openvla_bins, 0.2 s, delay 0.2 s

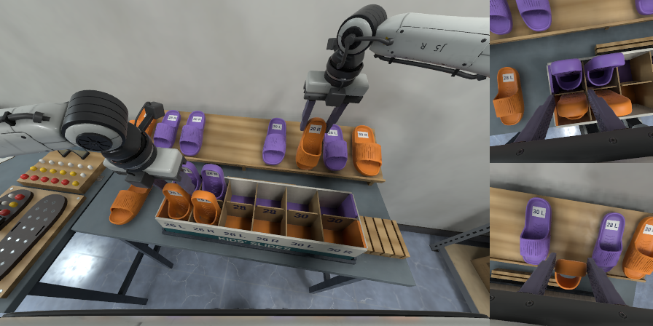R 212 -110 546, 2 48 87, 99 11 -9, 60. L -177 62 465, 5 45 89, 99 10 -11, 65. Base. Head 0 50. Camera 550, 0 -64 -77

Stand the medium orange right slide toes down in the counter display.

123 122 107 129 128 128 118 116 99 134 137 128 128 160 128 128 128 128 128
